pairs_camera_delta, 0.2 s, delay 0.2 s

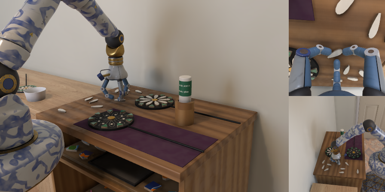R -110 13 1204, 3 95 31, -39 -27 88, 31, tips 0 -24 132, 21 12 132, -20 12 132. Base. Camera 391, -3 -95 -31

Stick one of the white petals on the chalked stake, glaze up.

position x=-4 y=+2 z=+0 rotation rx=+0.0 ry=-1.9 rz=-0.6 grip=-3 thumb thumb_x=+0 thumb_y=+2 thumb_z=+0 index index_x=-2 index_y=-1 index_z=+0 middle middle_x=+2 middle_y=-1 middle_z=+0 | base forward=+0 left=+0 turn_left=+0.0
